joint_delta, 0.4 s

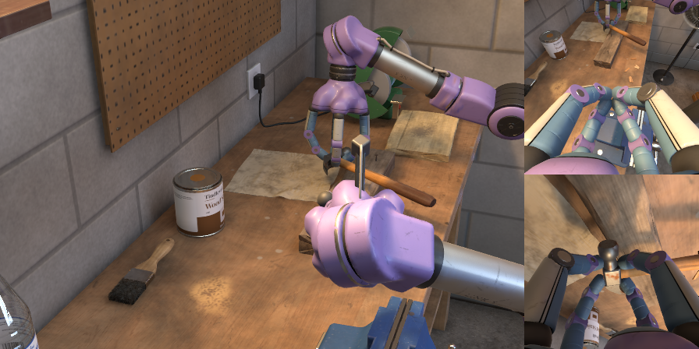R joints 44 26 71 91 -149 -28, 682 -452 106, 8 15 -99, 11 98 16, 36, tips 0 -28 177, 27 0 178, 3 28 179, -22 -4 175. L joints 59 11 54 133 -146 120, 719 149 279, -9 -88 -47, -74 -25 63, 5, tips 0 13 178, 11 1 178, 0 -12 178, -11 1 178. Camera 847 1001 802, 0 -89 -45, -100 1 -2

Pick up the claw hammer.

R436565542562516439485t503516491i464496476m495459470r514518492 L500500500500499501495t500498499i497500498m500503498r503500498
